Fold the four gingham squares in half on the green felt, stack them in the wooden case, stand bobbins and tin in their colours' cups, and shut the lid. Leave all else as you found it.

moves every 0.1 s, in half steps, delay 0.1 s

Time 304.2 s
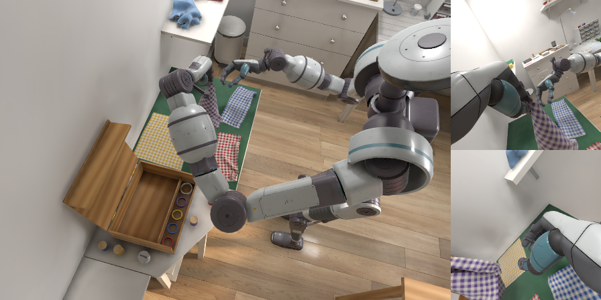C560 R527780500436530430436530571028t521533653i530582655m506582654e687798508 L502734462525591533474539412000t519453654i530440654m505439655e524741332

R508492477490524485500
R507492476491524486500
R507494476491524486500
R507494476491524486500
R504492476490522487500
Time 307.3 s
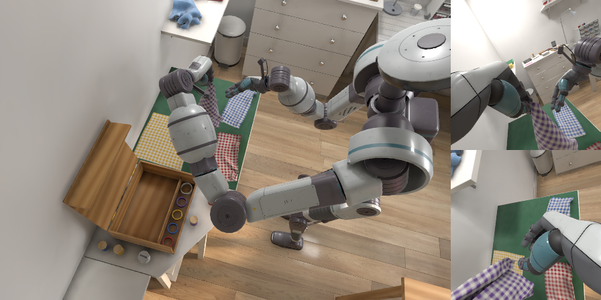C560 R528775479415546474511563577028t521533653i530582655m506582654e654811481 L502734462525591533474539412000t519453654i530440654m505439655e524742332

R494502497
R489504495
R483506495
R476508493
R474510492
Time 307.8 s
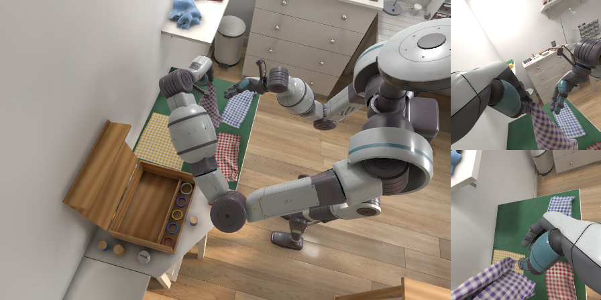C560 R525776478415546474511563577028t521533653i530582655m506582654e652811480 L502734462525591533474539412000t519453654i530440654m505439655e524742332

R473510491
R472512492e483496500
R472510492e482492519
R473512493e485492524
R473514493e484490529
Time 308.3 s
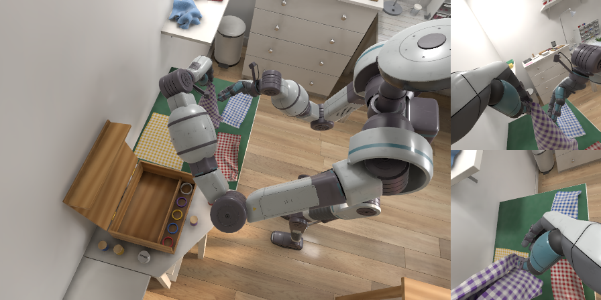C560 R518778476415546475511563577028t521533653i530582655m506582654e647810481 L502734462525591533474539412000t519453654i530440654m505439655e524742332

R473514493e483492520
R477512495e486494509
R482510496e489498497
R486504497e493498496
R491504497
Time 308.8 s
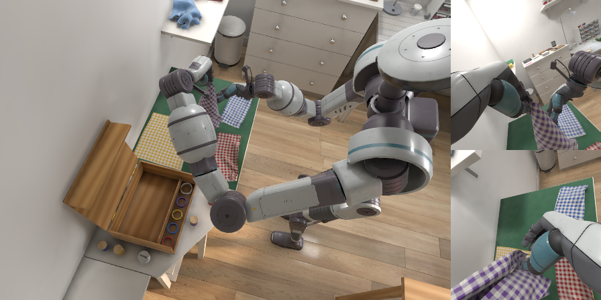C560 R512781474415546475511563577028t521533653i530582655m506582654e644809483 L502734462525591533474539412000t519453654i530440654m505439655e524742332

R496504499
hold
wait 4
Ri500499500
R497502500t500503500i500496500m500496500
R496506499t500504500i500495500
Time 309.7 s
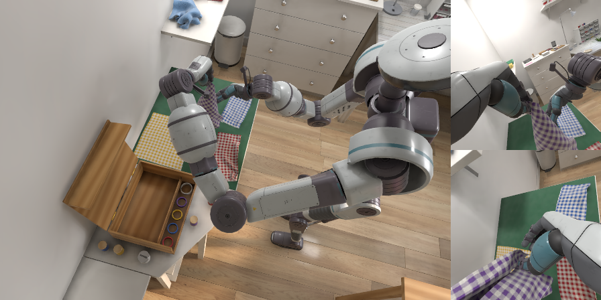C560 R511782474415546474511563577028t521533653i530582655m506582654e644809483 L502734462525591533474539412000t519453654i530440654m505439655e524741332

R494508497i500495500m500496500
R496508499t500504500m500497500
R496508499t500503500i500498500
R496508499t500502500i500498500m500499500
R496506499t500499500i500499500m500499500
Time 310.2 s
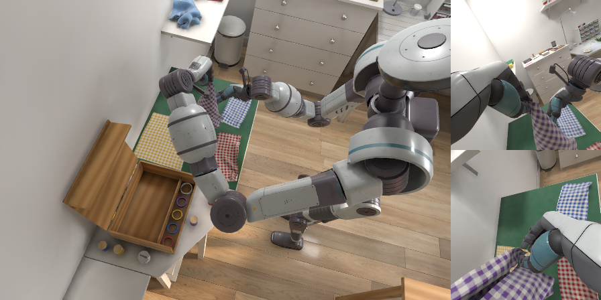C560 R510784474415546474511563577017t522539653i530576655m506576654e644809482 L502734462525591533474539412000t519453654i530440654m505439655e524741332

Rt500499500m499500500
Rt500504499i500497499m500499500
Rt500501500i500501500
Ri500499500
Rt500503499i500497499m500499499
Rt500500501i500501500m500501500
Rm500501500
Rm500501501
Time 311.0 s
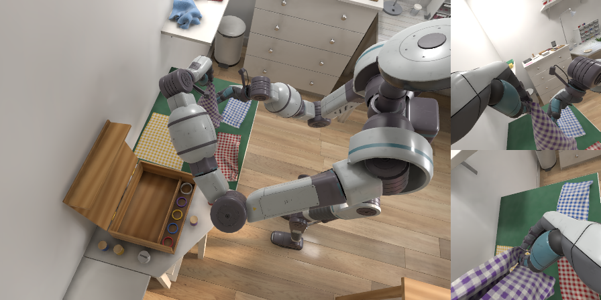C560 R510784473415546474511563577013t522541653i530574654m506575654e644809482 L502734462525591533474539412000t519453654i530440654m505439655e524741332

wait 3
Rt500504500i500498500m500497500
Rt500507500i500496500m500495500
Ri500496500m500495500
Rt500506500i500495500m500494500
Rt500506500i500495500m500495500
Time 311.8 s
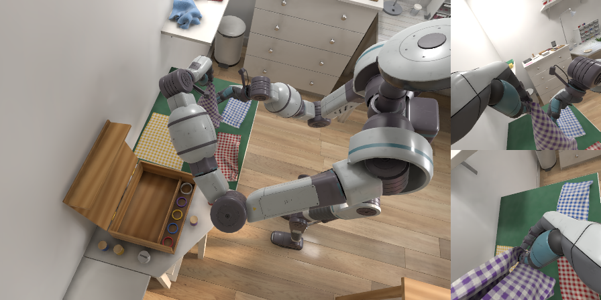C560 R510784473415546474511563577005t522546654i530572654m506571655e644809482 L502734462525591533474539412000t519453654i530440654m505439655e524741332

Rt500506500i500495500m500494500
Rt500506500i500495500m500494500
Rt500506499i500494500m500494500
Ri500493499m500495500
Ri500496498m500499499
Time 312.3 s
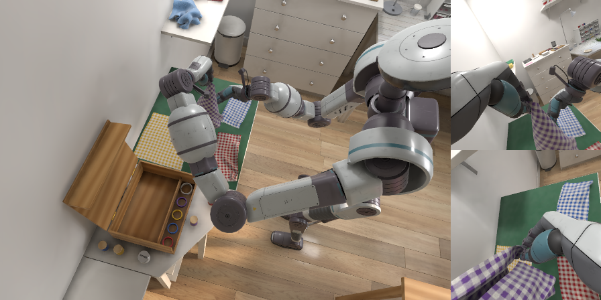C560 R510784473415546474511563577000t521551655i530568656m506563655e644809482 L502734462525591533474539412000t519453654i530440654m505439655e524741332

Rt500509497i499493497m500498498
Rt501513496i499491497m500497498
Rt501513496
hold
hold
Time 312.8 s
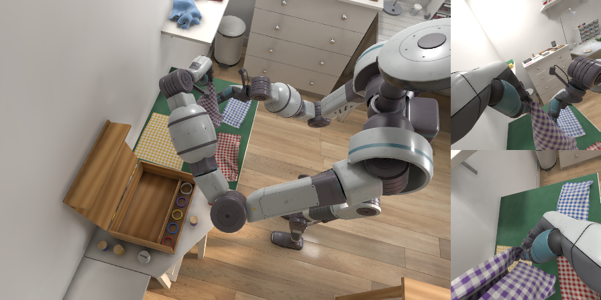C560 R510784473415546474511563577000t520552654i530567656m505561654e644809482 L502734462525591533474539412000t519453654i530440654m505439655e524741332

hold
hold
hold
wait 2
R500498503501498499500 L500500500501500501500
R502496507504496499500 L501500501503502503500
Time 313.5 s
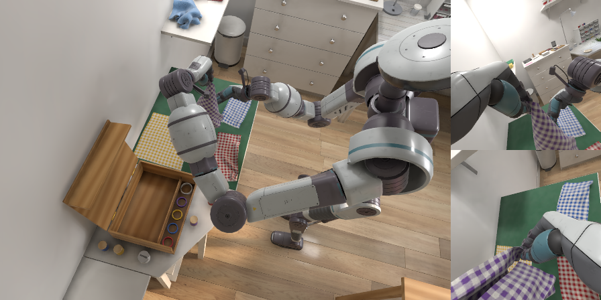C560 R510784473415546474511563577000t520552654i530567656m505561654e644809482 L502734462525591533474539412000t519453654i530440654m505439655e524742332

R504492513507494498500 L503500503504504504500
R507490515510492498500 L504500504506506506500
R507486521514488497500 L504500504507508510500
R509484525515484495500e504482557 L504498504509510511500e501502499
R510480529515482495500e505478564 L506498506510510513500
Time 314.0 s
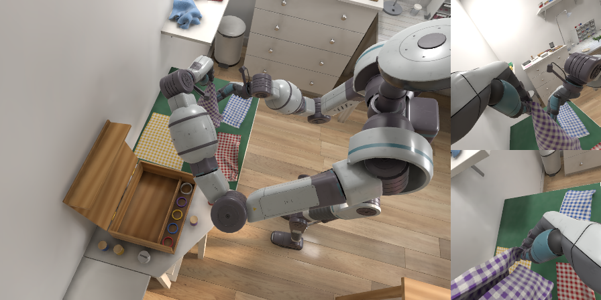C560 R511782477418550472506556583000t520552654i530567656m505561654e645806491 L503734463521591536468542415000t519453654i530440654m505439655e525743333

R510480529518482495500 L506498506510510513500
R510480529518480495500 L507502504512510514500
R509480528518480495500 L507500504512512514500
R509478528518482495500 L506500506512512514500
R509478528518482495500 L506498506510512513500
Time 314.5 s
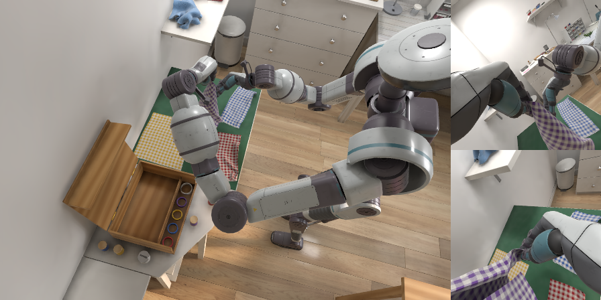C560 R514778484425558468494542591000t520552654i530567656m505561654e646800506 L504734465515589543455545423000t519453654i530440654m505439655e525745333

R510478529518482495500e512468559 L506500506510510513500
R510480529518480495500e514466561 L507500504510510513500
R509480528518480495500e514466558 L507500504512510514500
R510480527518482495500e514468552 L507502504512512514500
R509478525517482497500e512466551 L506500506512512514500
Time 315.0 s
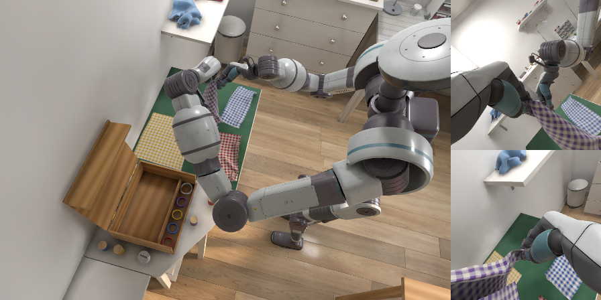C560 R517773492433567467480527594000t520552654i530567656m505561654e649792520 L505734466508586551443546432000t518453654i530440654m505439655e527748335

R509478525518482495500 L506500506510512513500
R509480525518480495500 L509504505510510513500
R509476525518480495500 L509500505510510513500
R510478527518480495500 L507502504510512513500
R510476527518482495500 L507502504512512514500
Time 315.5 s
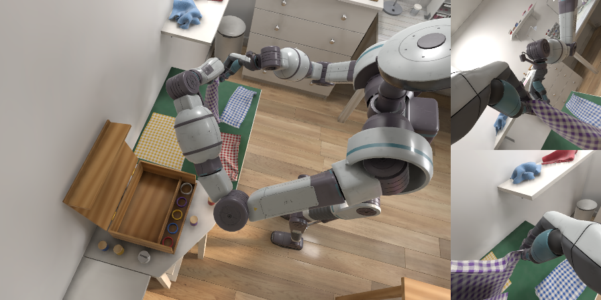C560 R519768498442575468465513593000t520552654i530567656m505561654e652783532 L507734468504582558431544442000t518453654i530440654m505439655e528751336

R509476525517482497500 L506504506512510514500
R510474524517482497500 L507506507510510513500
R510472524518482495500 L509506505510512513500
R512472525520480497500 L509506505512512514500
R509472525518480495500e518450545 L509508505512510514500
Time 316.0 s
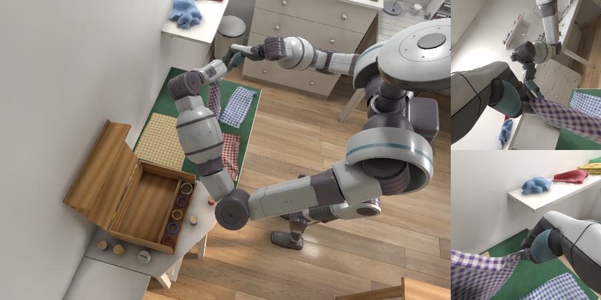C560 R522761505449581472451500587000t520552654i530567656m505561654e656772542 L509735469501576565421540454000t518453654i530440654m505439655e529754338

R510474524518482495500e518448542 L509508505510510513500
R509474522518482495500e515452536 L509510505510510513500
R510478521518482495500 L507510504510512513500
R509480522518482495500 L509512505512512514500
R507480521518480495500 L507510507512510514500
